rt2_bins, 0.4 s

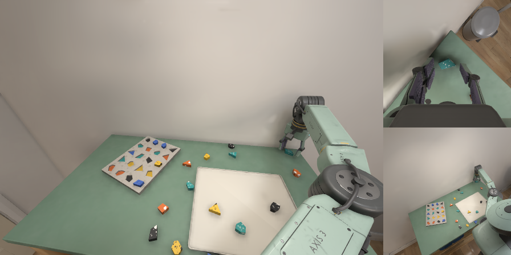R 814 -409 34, 10 -12 -99, -77 -64 0, 58. Base. Camera 245 10 492, 84 10 -54, 11 -99 0

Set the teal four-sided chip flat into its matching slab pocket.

0 128 128 124 128 128 127 179 128 128 128
